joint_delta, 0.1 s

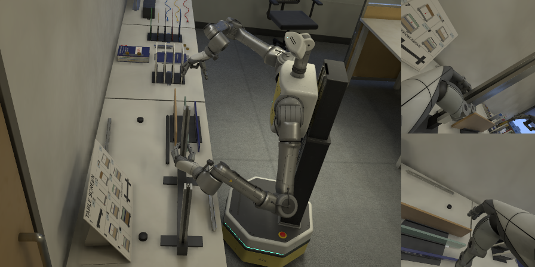R joints 88 53 -55 113 -110 97 -106, 556 -83 284, 0 0 -100, 100 0 0, 104, tips 9 -10 133, 26 112 135, 7 113 135, -11 44 71. L joints -10 39 28 121 110 -49 44, 509 384 187, 23 -97 8, -97 -23 2, 22, tips 15 -31 134, 26 -69 136, 7 -69 135, -11 -47 60. Torso joints 606. Base. Camera 294 1725 1317, 9 -79 -61, -98 -18 9

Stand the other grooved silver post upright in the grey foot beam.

Rt500500500i500500500r500500500 L498493495494498499487485t502469488i498517494m499515493r500501500 B500500500
